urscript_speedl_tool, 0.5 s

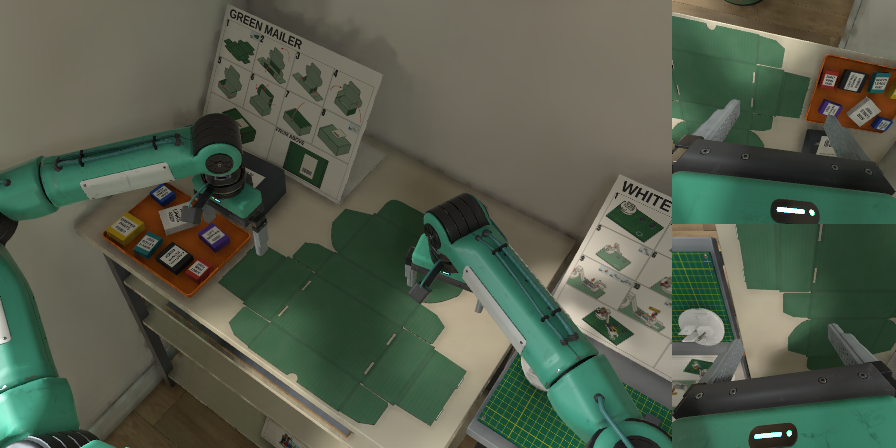R 181 922 585, 7 99 9, -90 2 44, 110. L -178 885 686, 0 100 0, -81 0 59, 110. Base. Camera 1896, 0 78 62, 100 0 0

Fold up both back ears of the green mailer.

speedl(in_tool([0.028, -0.020, 0.005, 0.21, 0.21, 0.28]), a=5) # right
rq_move(0) # right
speedl(in_tool([0.000, 0.000, 0.000, 0.00, 0.00, 0.00]), a=5) # left
rq_move(0) # left
set_base([0.000, 0.000, 0.000])
